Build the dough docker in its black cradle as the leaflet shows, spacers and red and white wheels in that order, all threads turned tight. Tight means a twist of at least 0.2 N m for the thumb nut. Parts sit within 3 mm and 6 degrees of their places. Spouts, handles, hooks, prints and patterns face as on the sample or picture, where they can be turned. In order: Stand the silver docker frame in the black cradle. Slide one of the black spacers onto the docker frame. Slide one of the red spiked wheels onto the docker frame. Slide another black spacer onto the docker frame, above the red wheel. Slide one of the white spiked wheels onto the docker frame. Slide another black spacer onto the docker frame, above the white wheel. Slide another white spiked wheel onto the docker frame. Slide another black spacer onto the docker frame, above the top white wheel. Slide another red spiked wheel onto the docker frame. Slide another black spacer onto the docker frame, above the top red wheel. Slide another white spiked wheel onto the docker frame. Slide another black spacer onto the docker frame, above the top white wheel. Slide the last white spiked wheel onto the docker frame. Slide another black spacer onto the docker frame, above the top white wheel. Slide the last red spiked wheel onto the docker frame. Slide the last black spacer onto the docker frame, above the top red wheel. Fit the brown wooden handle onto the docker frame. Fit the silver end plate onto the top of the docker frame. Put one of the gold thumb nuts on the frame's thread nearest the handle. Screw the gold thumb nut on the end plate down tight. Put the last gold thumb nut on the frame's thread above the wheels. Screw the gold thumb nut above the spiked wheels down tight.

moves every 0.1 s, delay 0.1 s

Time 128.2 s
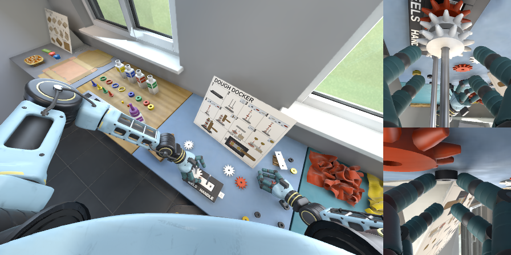C556 R586669297461552576411500455019t518482631i519517632m481512630r481488630e626569236 L506652294554582481533500595052t518534631i519466631m481466631r481533631e416559303

R473469499500479500500 L463476510500499501500e455495478
R460464500500468501500 L453479513501496502500t500495500i500505500m500505500r500495500e451492472
R451464500500460500500 L447486515501493504500t500495500i500505500m500505500r500495500e451494467
R446467500501455500500 L444494515501491506500t500498500r500497500e453501462
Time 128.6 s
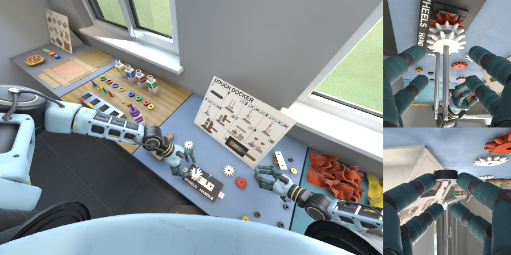C556 R574658297438551560430499429019t518482631i519517632m481512630r481488630e628562235 L492645299553583484529500596041t518528631i519471631m481472631r481528631e400557294

R442468501501451500500 L440501516502489507500t500497499i500504499m500504499r500496499e457503459
R438468501500447499500 L435506516502486509500e461504456
R435467500500444498500 L435508516502485509500t501500500i500501500m500501500r500499500e466503456
R432466500500442497500 L443508513501487508500t500499500i500503500m500503500r500498500
